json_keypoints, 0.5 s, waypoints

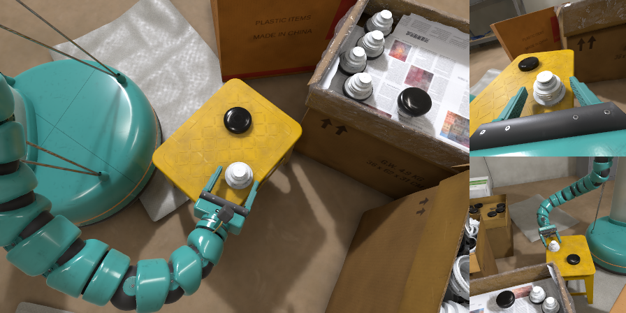R 458 -330 300, 61 73 -31, 77 -64 0, 84. Camera 400 -499 967, 10 32 -94, 96 -29 0
{"arm": {"points": [385.0, -417.9, 336.7, 418.1, -296.8, 300.0, 498.1, -363.3, 300.1]}}

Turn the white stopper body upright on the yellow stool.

{"arm": {"points": [394.2, -405.8, 331.0, 428.5, -285.7, 294.4, 506.1, -350.4, 294.3]}}
